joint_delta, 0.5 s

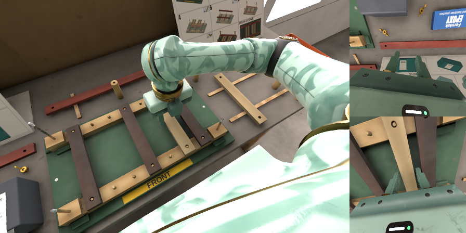R joints 69 40 -70 129 117 -130 -50, 376 -144 869, 0 0 -100, -1 -100 0, 42. L joints 89 61 -71 99 129 -125 65, 503 359 957, -1 1 -100, 26 97 0, 42. Torso joints 267. Base. Head -30 59. Camera 155 -34 1286, 45 -26 -86, -50 -87 0

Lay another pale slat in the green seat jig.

R613667568562697482451500 L501500500500501500501500 B500500500
